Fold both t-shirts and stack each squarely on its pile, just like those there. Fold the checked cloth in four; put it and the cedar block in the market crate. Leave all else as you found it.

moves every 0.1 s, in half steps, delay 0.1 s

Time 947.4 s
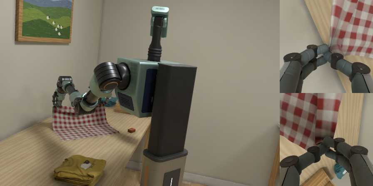C511 R439619732460578549427441534000t500493643i512503645m488504644e516589646 L372619680464577552553563443000t500504643i512496645m488495645e438589584

R479520535512508508500 L479520528512500508500
R483518527509506508500 L484518521509500508500
R486516521507504505500 L485516517508500506500
R491512515505504503500 L492512512
R496508508 L494508505504500502500
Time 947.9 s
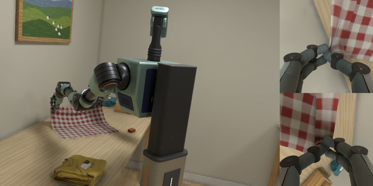C511 R433625742459570558433434533000t500493643i512503645m488504644e513581651 L366625688459570558548571449000t500504643i512496645m488495645e435583587

R500504503503502503500 L498502501
L500500497501500502500
hold
hold
L502496499
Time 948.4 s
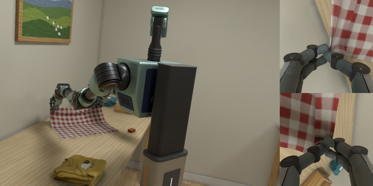C511 R432626743458569559434432533000t500493643i512503645m488504644e512581651 L365626689458569559548572450000t500504643i512496645m488495645e434583587

hold
hold
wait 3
R503500497 L503500497
R503512497e497506505 L503512497e497510503
R503530497e497524505 L502530496e497528503
